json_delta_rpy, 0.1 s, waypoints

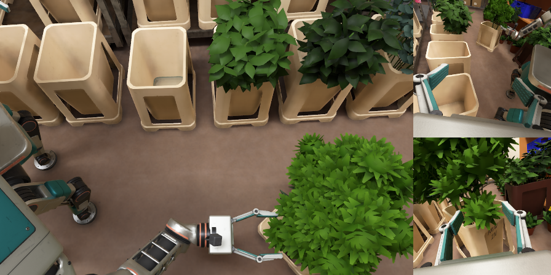R 563 -735 404, 73 -68 -5, -68 -73 0, 93. L 359 261 583, 38 -82 -42, -91 -42 0, 144. Camera 399 -673 1237, 25 31 -92, 73 -68 -3

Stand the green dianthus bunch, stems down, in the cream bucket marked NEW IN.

{"right": {"position": {"x": -1.8, "y": 4.7, "z": -46.2}, "rotation": {"roll": 0.6, "pitch": -0.6, "yaw": -0.5}, "grip": 0.54}, "left": {"position": {"x": -0.5, "y": -0.2, "z": 0.3}, "rotation": {"roll": -0.2, "pitch": 0.0, "yaw": -0.2}}}
